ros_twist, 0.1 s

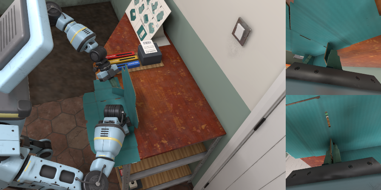R 534 -114 17, 29 -2 -96, 3 100 -1, 2. L 553 153 38, 30 -59 -75, 89 45 0, 0. Base. Camera 337 -687 1120, 25 56 -79, 94 -32 8

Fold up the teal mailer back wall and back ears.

right_twist: {linear: {x: 0.000, y: 0.000, z: 0.000}, angular: {x: 0.00, y: 0.00, z: 0.00}}
right_gripper: {position: 0.000}
left_twist: {linear: {x: -0.031, y: -0.054, z: -0.004}, angular: {x: 0.09, y: 0.15, z: 0.52}}
left_gripper: {position: 0.000}
cmd_vel: {linear: {x: 0.000, y: 0.000}, angular: {z: 0.00}}
